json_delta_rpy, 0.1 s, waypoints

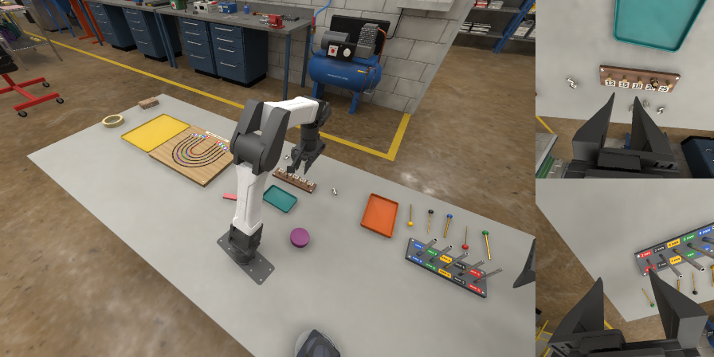R 398 -296 128, 5 2 -100, 3 100 3, 75. L 397 343 96, 20 2 -98, -7 100 1, 32. Camera -101 54 646, 51 46 -73, 68 -74 0

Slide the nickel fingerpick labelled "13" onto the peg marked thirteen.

{"left": {"position": {"x": -0.2, "y": 58.1, "z": -30.7}, "rotation": {"roll": 0.4, "pitch": -16.4, "yaw": 3.8}}}
